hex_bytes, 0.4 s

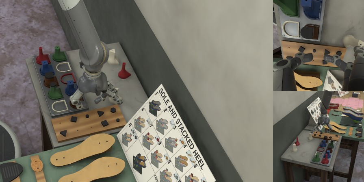R -19 1362 1137, 0 100 0, 90 0 43, 30, tips 0 -28 157, 30 114 165, 0 26 159, -30 111 167. Base. Camera 1437, 9 74 67, 99 -12 0

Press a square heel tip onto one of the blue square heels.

52796E919807800726C9B8007F380D8008367D180080080080084F7C3800800800
